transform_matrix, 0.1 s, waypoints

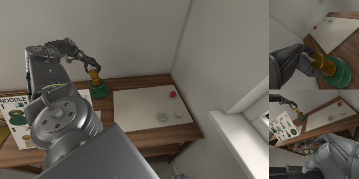R 204 -28 1015, -79 44 -42, 60 70 -39, 81, tips 13 -10 103, 18 89 104, 3 89 105, -11 90 102, -24 88 86. L 276 709 1020, 0 1 -100, -84 55 1, 56, tips 14 -4 105, 21 -73 105, 6 -73 105, -9 -36 47, -18 -35 43. Base. Head 50 47. Camera 102 63 1500, 43 52 -73, 77 -64 0
right matrix: -0.126 0.602 -0.789 0.204 0.559 0.700 0.444 -0.028 0.819 -0.385 -0.425 1.015; gripper: 0.081; thumb: 0.013 -0.010 0.103; index: 0.018 0.089 0.104; middle: 0.003 0.089 0.105; ring: -0.011 0.090 0.102; little: -0.024 0.088 0.086
left matrix: -0.548 -0.837 -0.003 0.276 -0.837 0.548 0.007 0.709 -0.004 0.006 -1.000 1.020; gripper: 0.056; thumb: 0.014 -0.004 0.105; index: 0.021 -0.073 0.105; middle: 0.006 -0.073 0.105; ring: -0.009 -0.036 0.047; little: -0.018 -0.035 0.043
base: 0.000 0.000 0.000
head: 0.880 0.823

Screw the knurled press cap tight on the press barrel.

right matrix: -0.127 0.602 -0.788 0.204 0.561 0.699 0.444 -0.029 0.818 -0.385 -0.427 1.015
left matrix: 0.113 -0.994 -0.011 0.275 -0.994 -0.113 0.003 0.710 -0.004 0.011 -1.000 1.019; gripper: 0.068; thumb: 0.013 0.001 0.105; index: 0.020 -0.079 0.105; middle: 0.006 -0.080 0.105; ring: -0.009 -0.035 0.052; little: -0.018 -0.033 0.046
head: 0.878 0.823
